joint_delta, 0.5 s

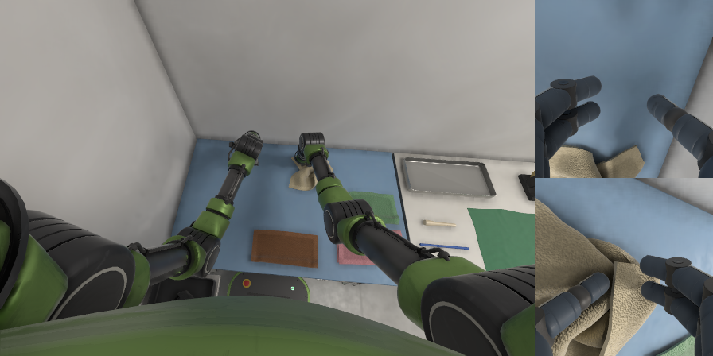R joints -13 27 49 5 -66 80, 661 -157 854, 36 -50 -79, 19 -78 59, 25, tips 0 -21 143, 12 21 145, -12 21 145. L joints -14 9 84 -19 -46 -153, 618 116 916, 17 0 -99, 98 8 17, 37, tips 0 28 145, 12 -26 147, -12 -27 147. Torso joints 767. Base. Head 6 63. Camera 98 7 1752, 45 5 -89, 10 -99 0

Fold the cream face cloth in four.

R500516448502535496507t500495502i500502501m500503501 L500500500500500500501t500500500i500500500m500500500 B500500500 E501500
